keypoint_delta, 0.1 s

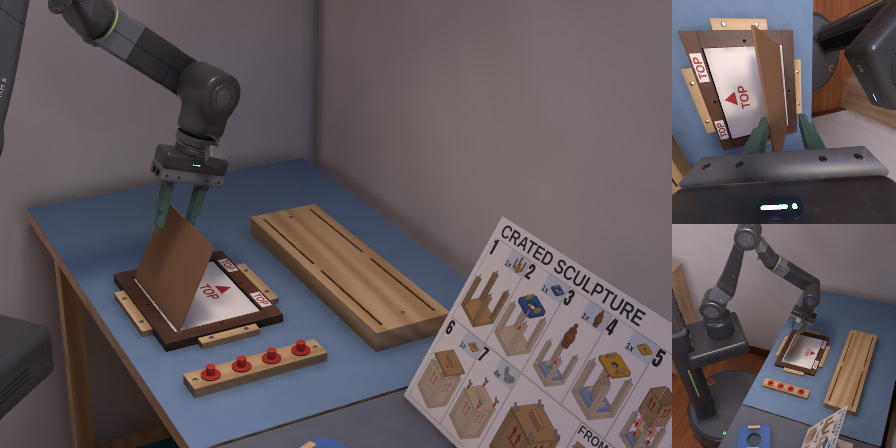R -245 755 1567, -27 95 -15, -83 -31 -47, 42. Base. Camera 905, 1 43 90, 100 -3 0

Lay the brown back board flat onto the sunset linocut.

R500500499504501503497498499 B500500500
